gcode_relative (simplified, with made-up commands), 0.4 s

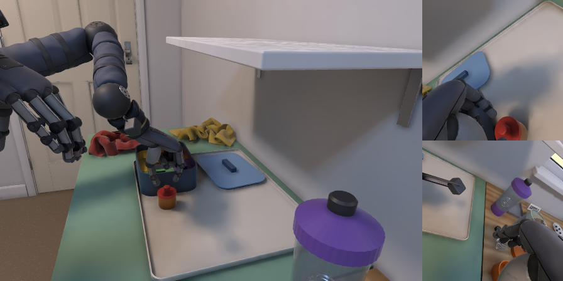R 373 7 255, 0 0 -100, 100 0 0, 96, tips 15 -12 123, 21 106 124, 4 106 125, -13 107 122, -28 104 102. L 502 242 80, 0 0 -100, -87 -50 0, 18, tips 16 -23 125, 15 -70 126, 6 -43 74, -10 -40 66, -22 -39 59. Camera 634 -342 412, -4 93 -36, 100 6 3

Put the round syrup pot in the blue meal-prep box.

T2 G91 G1 X-0.2 Y0.1 Z-18.1 A0.0 B0.0 C0.0 S8.2
T2 M100 (thumb) -0.1 -4.4 -0.2
T2 M100 (index) 1.0 6.2 -0.1
